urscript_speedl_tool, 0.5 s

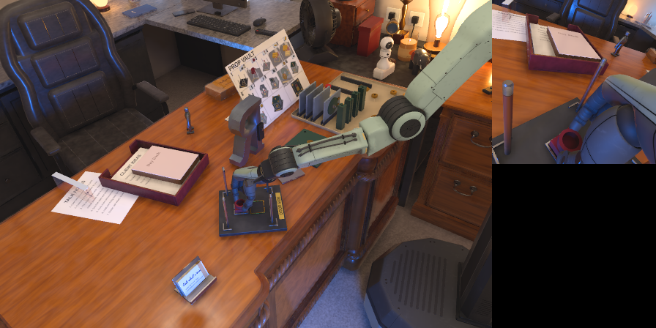R -93 935 908, -24 96 -13, -54 -2 84, 18, tips 20 30 149, 20 81 150, 8 53 80, -14 50 71. Base. Camera 983, -5 65 76, 100 8 0

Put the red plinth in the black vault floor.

speedl(in_tool([-0.002, -0.001, 0.009, 0.00, 0.00, 0.01]), a=5)
rq_move(249)
set_thumb([0.000, -0.002, 0.001])
set_index([-0.001, 0.003, 0.001])
set_middle([0.000, 0.000, 0.000])
set_ring([0.000, 0.000, 0.000])
set_base([0.000, 0.000, 0.000])
